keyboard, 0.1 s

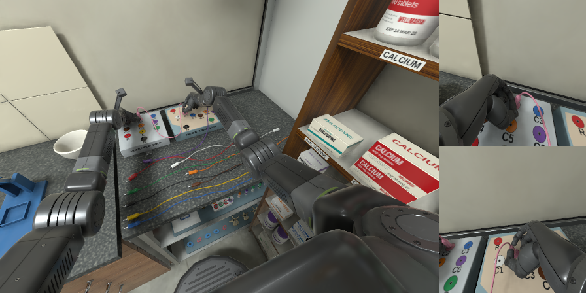R -169 470 655, -69 73 -4, -8 -2 100, 2, tips 20 34 107, 19 56 106, 7 45 62, -10 42 56, -22 42 51. L -370 481 605, 39 73 56, 82 0 -57, 0, tips 17 -40 106, 19 -51 106, 7 -44 74, -10 -40 66, -21 -39 60. Base. Camera 538, 0 74 67, 100 0 0

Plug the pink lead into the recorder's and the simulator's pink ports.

R> f1 x2 L> thumb 1 -9 -6 index 1 8 -5 middle 0 0 -2 ring 0 0 -2 little 0 0 -1
